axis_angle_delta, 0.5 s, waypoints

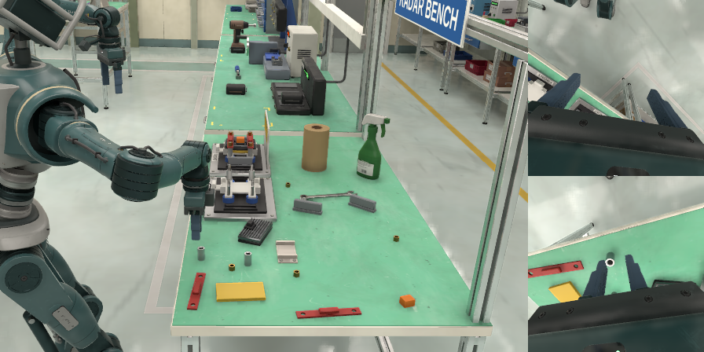R 327 -335 923, 0 0 -100, 53 85 0, 31. L 328 256 1162, 0 0 -100, 0 100 0, 110. Base. Camera -235 -1491 1619, 51 77 -39, 84 -54 3

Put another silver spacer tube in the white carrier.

right position: 0.3 -2.0 -3.3
left position: 0.0 0.0 0.0
base: 0.0 0.0 0.0
